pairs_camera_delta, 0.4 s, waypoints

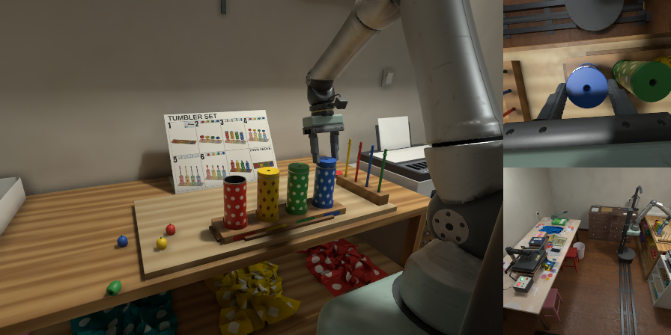R 215 -28 806, 10 99 9, -91 13 -40, 57. Base. Camera 419, 1 -95 -33

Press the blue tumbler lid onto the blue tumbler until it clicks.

position x=+0 y=+3 z=+1 grip=-10 | base forward=+0 left=+0 turn_left=+0.0
